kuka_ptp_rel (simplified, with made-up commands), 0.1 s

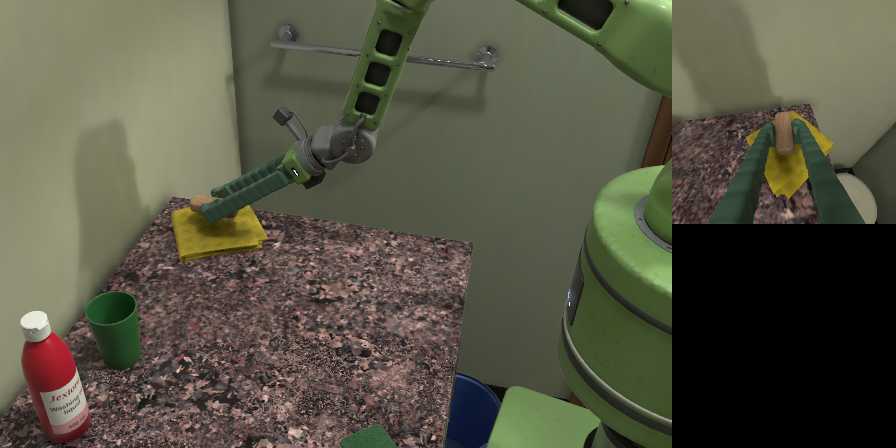R joints 8 63 100 156 38 8, 857 -22 67, 79 15 -59, 19 -98 0, 34. Torso joints 183. Camera 193 901 841, 33 -73 -59, -91 -42 1

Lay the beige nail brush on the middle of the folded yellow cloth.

PTP_REL {A1 -0.04, A2 0.70, A3 -0.35, A4 0.25, A5 0.35, A6 -0.27}
GRIP(17.1)
